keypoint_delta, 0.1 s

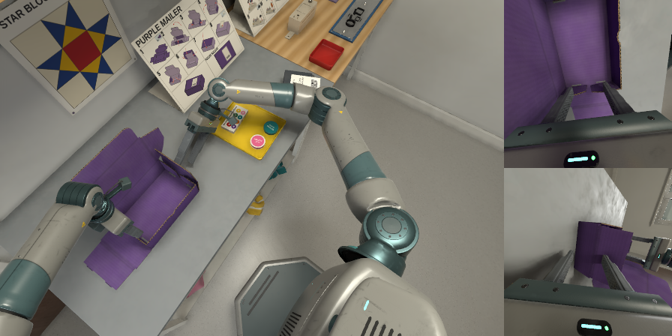R -212 831 400, -47 57 -67, -33 -82 -47, 70. L -360 828 180, 0 100 0, 82 0 -57, 73. Base. Camera 911, 1 91 41, 100 -1 0

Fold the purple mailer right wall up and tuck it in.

R477499467504504508503517506 L502508499504499497497500502 B500500500
